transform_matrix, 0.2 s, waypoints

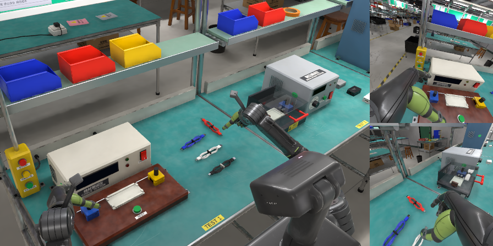R 617 -411 141, 54 23 -81, 31 -95 -6, 40, tips 15 9 125, 15 84 125, 6 43 75, -10 40 67, -21 39 60. L 529 281 229, 23 -71 -67, -95 -32 1, 96, tips 15 12 123, 21 -106 124, 4 -106 125, -13 -107 122, -28 -104 102. Camera -169 512 1021, 61 -52 -60, -62 -78 5
right matrix: 0.782 0.312 0.539 0.617 0.220 -0.948 0.230 -0.411 0.583 -0.061 -0.810 0.141; gripper: 0.040; thumb: 0.015 0.009 0.125; index: 0.015 0.084 0.125; middle: 0.006 0.043 0.075; ring: -0.010 0.040 0.067; little: -0.021 0.039 0.060
left matrix: 0.222 -0.947 0.233 0.529 -0.628 -0.322 -0.709 0.281 0.746 0.011 -0.666 0.229; gripper: 0.096; thumb: 0.015 0.012 0.123; index: 0.021 -0.106 0.124; middle: 0.004 -0.106 0.125; ring: -0.013 -0.107 0.122; little: -0.028 -0.104 0.102

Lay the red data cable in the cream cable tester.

right matrix: 0.722 0.208 0.660 0.646 0.141 -0.978 0.153 -0.430 0.678 -0.017 -0.735 0.101; thumb: 0.015 0.009 0.124
left matrix: 0.220 -0.947 0.233 0.529 -0.628 -0.321 -0.709 0.281 0.747 0.010 -0.665 0.229
